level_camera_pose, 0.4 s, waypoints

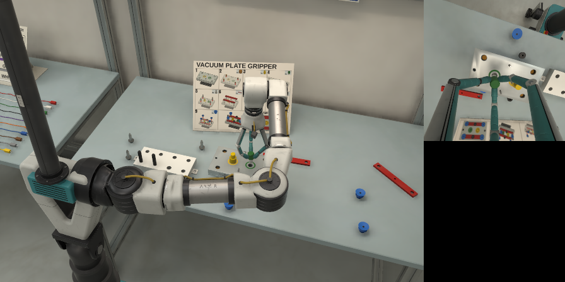R 118 1102 1101, 0 100 0, -85 0 53, 18, tips 0 -15 198, 14 8 199, -14 8 199. Base. Camera 1246, -2 68 73, 100 2 0
R530776525500600500415500553018t500500500i500500500m500500500 B500500500

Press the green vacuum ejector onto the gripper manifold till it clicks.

R529776526500600500415500553004t500515495i479487490m521487491
